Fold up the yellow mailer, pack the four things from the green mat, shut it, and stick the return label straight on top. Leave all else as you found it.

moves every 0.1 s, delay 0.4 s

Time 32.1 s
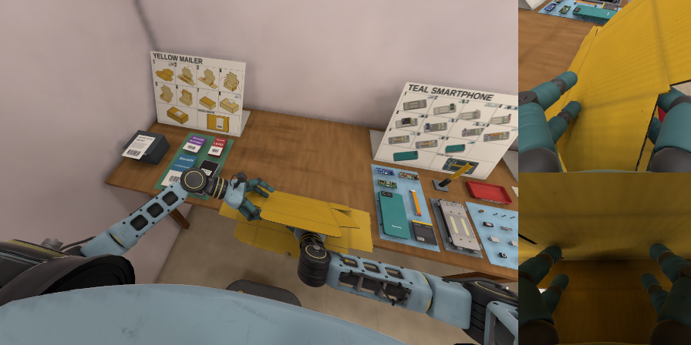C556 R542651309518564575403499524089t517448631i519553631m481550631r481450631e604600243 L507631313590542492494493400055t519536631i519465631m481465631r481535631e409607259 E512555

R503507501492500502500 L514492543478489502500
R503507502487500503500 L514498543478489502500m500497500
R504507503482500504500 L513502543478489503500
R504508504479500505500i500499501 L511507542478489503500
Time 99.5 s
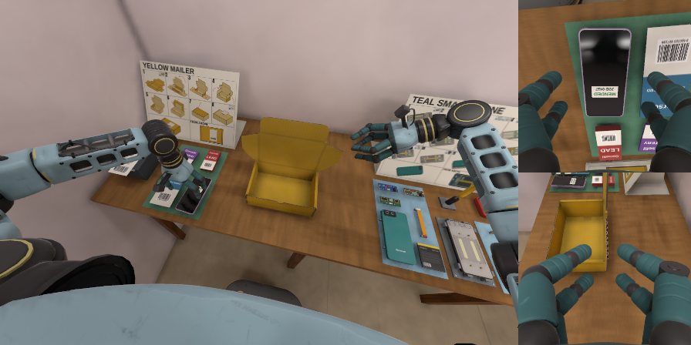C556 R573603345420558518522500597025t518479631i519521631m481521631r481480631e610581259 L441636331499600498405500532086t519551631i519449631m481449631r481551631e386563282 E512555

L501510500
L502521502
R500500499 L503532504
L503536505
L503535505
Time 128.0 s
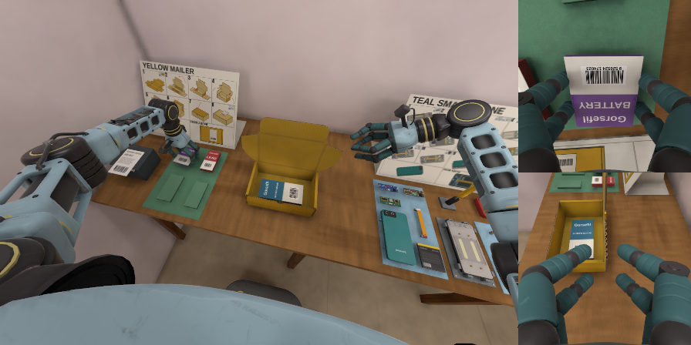C556 R573602345420558518522500597025t518479631i519521631m481521631r481480631e610581259 L425648375500600500406500534064t518539631i519459631m481460631r481540631e409572303 E512555

L526480479499477499500
L528491479499476499500
L530496479499476499500
L530499479499476499500
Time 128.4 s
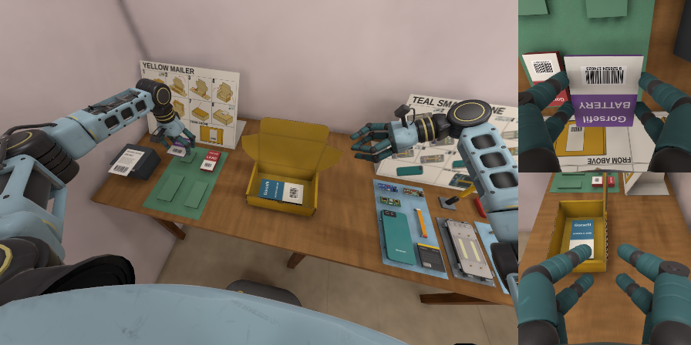C556 R573602345420558518522500597025t518479631i519521631m481521631r481480631e610581259 L427632372499600501404499529064t518539631i519459631m481460631r481540631e401565300 E512555

L529499479499475499500
L529499480500475500500
L529499480500476500500
L529499480500476500500
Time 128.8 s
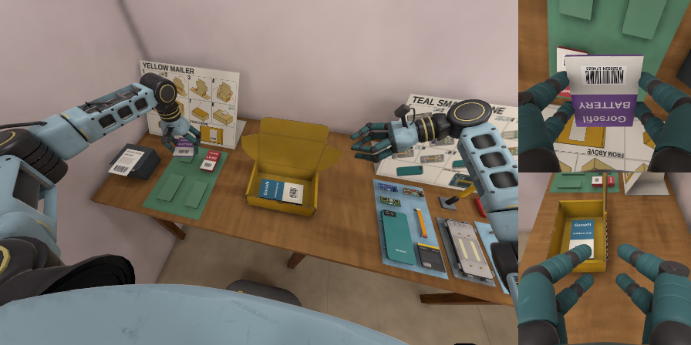C556 R573602345420558518522500597025t518479631i519521631m481521631r481480631e610581259 L435626366499600501400499504064t518539631i519459631m481460631r481540631e399564298 E512555

L529499480499476499500
L529499480499476499500
L530499480500476499500e508502506
L532499480500476500500
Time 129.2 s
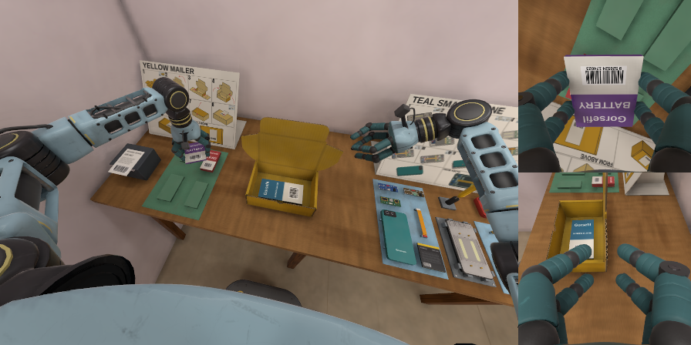C556 R573602345420558518522500597025t518479631i519521631m481521631r481480631e610581259 L444626360499600500403499476064t518539631i519459631m481460631r481540631e399565298 E512555

L536499480500476500500
L540500480500476500500
L546500481500476499500
L552499482500476499500
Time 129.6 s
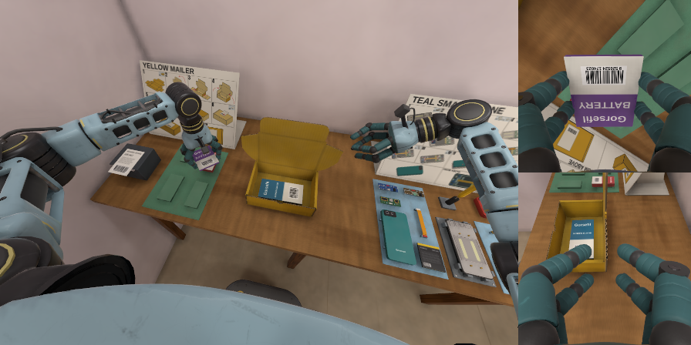C556 R573602345420558518522500597025t518479631i519521631m481521631r481480631e610581259 L455626353500600500415500448064t518539631i519459631m481460631r481540631e401566299 E512555

L559499482500477499500
L564499483500479500500
L567499485500481500500e552509520
L569499486500482499500e556506518
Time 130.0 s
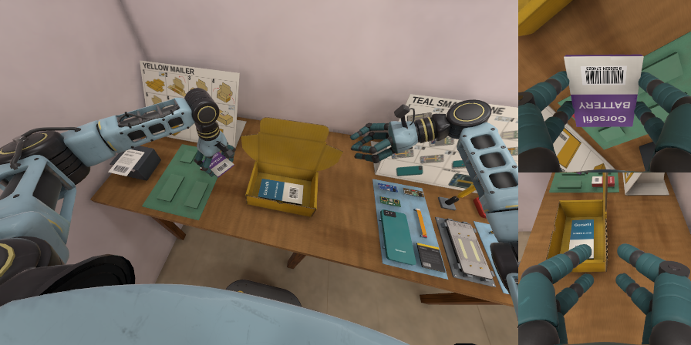C556 R573603345420558518522500597025t518479631i519521631m481521631r481480631e610581259 L468626347499600500432500426064t518539631i519459631m481460631r481540631e406568302 E512555

L569499486500482499500e558504515
L568500486500483499500
L562508487501484499500
L553522490501486499500
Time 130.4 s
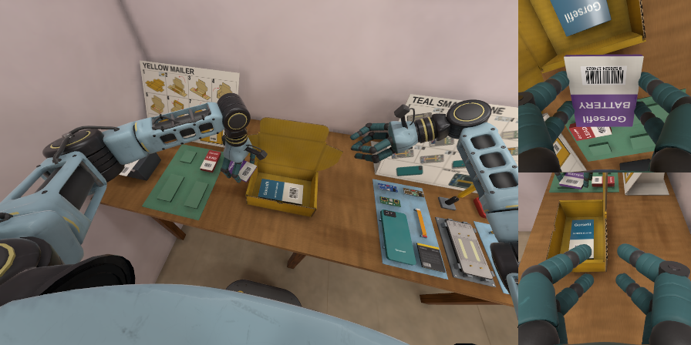C556 R573603345420558518522500597025t518479631i519521631m481521631r481480631e610581259 L485626342499600500450500413064t518539631i519459631m481460631r481540631e419572308 E512555

L538537493501490499500
L521548497
L508549500
L500544501
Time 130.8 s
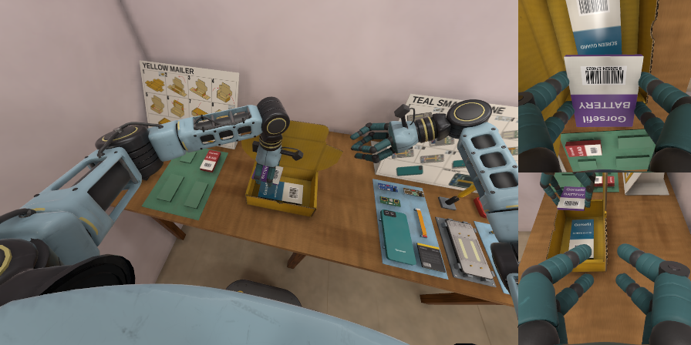C556 R573602345420558518522500597025t518479631i519521631m481521631r481480631e609581259 L508626338499600499469499405064t518539631i519459631m481460631r481540631e438574312 E512555

L498535501
L498526500
L498518500
hold
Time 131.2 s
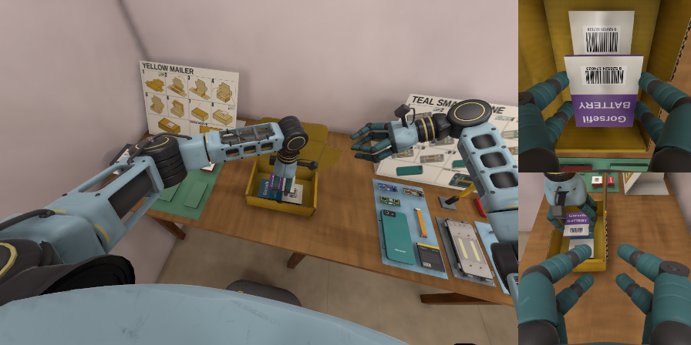C556 R572602345420558518522500597025t518479631i519521631m481521631r481480631e609581259 L520638336499600499480499402064t518539631i519459631m481460631r481540631e449579310 E512555

hold
hold
Lt500489499i500518498m500518498r500483498
Lt500496500i500506500m500506500r500494500
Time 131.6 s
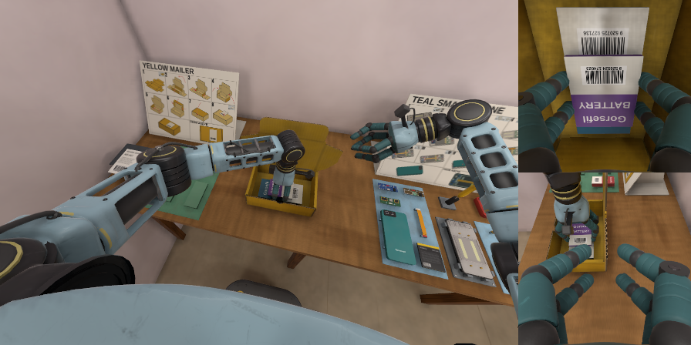C556 R573602345420558518522500597025t518479631i519521631m481521631r481480631e609581259 L521649336500600499480499402064t518539631i519459631m481460631r481540631e450583308 E512555

Lt500501500i500499500m500499500r500501500
Lt500503500i500497500m500497500r500503500
Lt500505500i500495500m500495500r500505500
Lt500506500i500494500m500494500r500505500
L499500499
Lt500502500i500496500m500496500r500501500
